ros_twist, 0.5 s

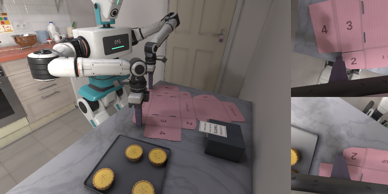R 486 -238 813, 3 -5 -100, -44 90 -5, 0. L 320 97 812, -2 3 -100, 44 -90 -3, 0. Base. Camera 811 -626 1242, -52 70 -50, 81 59 -1

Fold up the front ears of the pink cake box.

right_twist: {linear: {x: -0.120, y: 0.116, z: 0.000}, angular: {x: 0.00, y: 0.00, z: -0.50}}
right_gripper: {position: 0.000}
left_twist: {linear: {x: 0.051, y: 0.173, z: 0.000}, angular: {x: 0.00, y: 0.00, z: -0.49}}
left_gripper: {position: 0.000}
cmd_vel: {linear: {x: 0.000, y: 0.000}, angular: {z: 0.000}}
